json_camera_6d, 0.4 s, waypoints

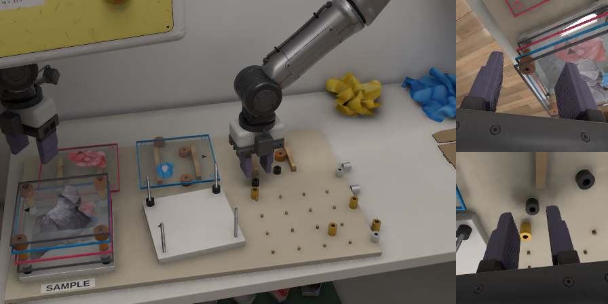R 55 26 1245, 0 80 60, 94 -20 27, 31. L -347 -7 1118, 1 80 60, 90 25 -35, 56. Base. Camera 1628, 0 -80 -60
{"right": {"position": [0.055, 0.026, 1.245], "rotation": [-0.335, -0.564, 0.755, 0.942, -0.204, 0.266], "gripper": 0.031}, "left": {"position": [-0.347, -0.007, 1.118], "rotation": [0.431, -0.540, 0.723, 0.902, 0.252, -0.350], "gripper": 0.056}, "base": [0.000, 0.000, 0.000]}

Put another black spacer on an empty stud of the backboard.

{"right": {"position": [0.056, 0.048, 1.259], "rotation": [-0.344, -0.562, 0.752, 0.939, -0.209, 0.273], "gripper": 0.031}, "left": {"position": [-0.347, -0.006, 1.118], "rotation": [0.431, -0.540, 0.723, 0.902, 0.252, -0.350], "gripper": 0.056}, "base": [0.000, 0.000, 0.000]}
